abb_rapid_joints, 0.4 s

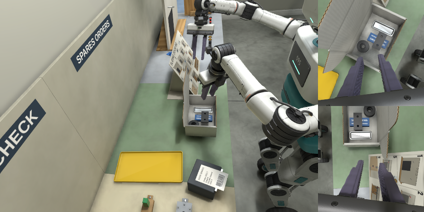R joints 103 38 -80 73 -74 98 -41, 551 -195 283, 7 27 -96, 99 -16 2, 34. L joints 108 35 -87 97 -77 83 8, 497 83 260, 18 -25 -95, -82 -57 -1, 32. Torso joints 385. Base. Camera 499 795 891, 23 -69 -69, -97 -18 -14
T_ROB_R: MoveAbsJ [103.4,38.3,-79.6,73.4,-74.5,97.9,-41.3], vmax, fine, tool0;
T_ROB_R: g_MoveTo 33.7;
T_ROB_L: MoveAbsJ [107.9,35.1,-87.1,96.7,-76.7,83.2,8.3], vmax, fine, tool0;
T_ROB_L: g_MoveTo 32.5;
Set_torso [385.1];
Set_base [0.0,0.0,0.0];

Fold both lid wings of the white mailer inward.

T_ROB_R: MoveAbsJ [102.8,21.7,-84.3,51.2,-80.3,101.3,-57.3], vmax, fine, tool0;
T_ROB_L: MoveAbsJ [104.5,33.8,-85.2,79.1,-73.6,89.1,-24.3], vmax, fine, tool0;
Set_base [0.3,0.0,0.0];
